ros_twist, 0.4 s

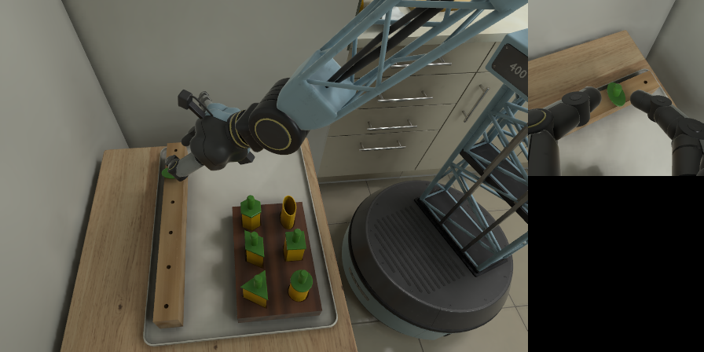R 807 -217 183, 50 -56 -66, -72 -69 5, 33, tips 0 -29 176, 30 123 158, 0 27 178, -30 125 157. Camera 844 246 709, -25 -53 -81, -92 40 2

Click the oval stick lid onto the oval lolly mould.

twist: {linear: {x: 0.029, y: -0.042, z: -0.036}, angular: {x: 0.02, y: 0.00, z: -0.20}}
gripper: {position: 0.033}
thumb: {thumb_x: 0.000, thumb_y: 0.000, thumb_z: 0.000}
index: {index_x: 0.000, index_y: 0.000, index_z: 0.000}
middle: {middle_x: 0.000, middle_y: 0.000, middle_z: 0.000}
ring: {ring_x: 0.000, ring_y: 0.000, ring_z: 0.000}
